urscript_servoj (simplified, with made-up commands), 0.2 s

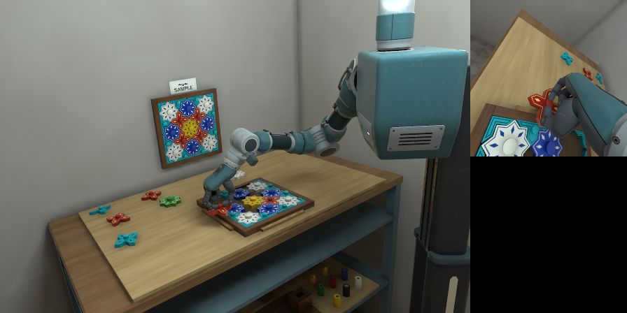R joints 18 41 -30 114 38 -68 12, 499 -138 73, 0 0 -100, 89 46 0, 4, tips 17 34 106, 18 60 107, 7 45 62, -10 42 56, -22 41 51. Torso joints 828. Base. Camera 292 830 580, 14 -93 -33, -99 -12 -8
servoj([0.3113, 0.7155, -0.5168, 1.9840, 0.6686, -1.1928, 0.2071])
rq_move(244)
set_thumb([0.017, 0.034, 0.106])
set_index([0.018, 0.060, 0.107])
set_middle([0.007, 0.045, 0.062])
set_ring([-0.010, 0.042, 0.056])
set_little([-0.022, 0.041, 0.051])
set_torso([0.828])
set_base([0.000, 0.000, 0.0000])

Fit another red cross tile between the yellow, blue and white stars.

servoj([0.1688, 0.8831, -0.4354, 2.0814, 0.7895, -1.1021, 0.1453])
rq_move(255)
set_thumb([0.018, 0.039, 0.103])
set_index([0.019, 0.054, 0.104])
set_middle([0.007, 0.045, 0.063])
set_little([-0.021, 0.041, 0.051])
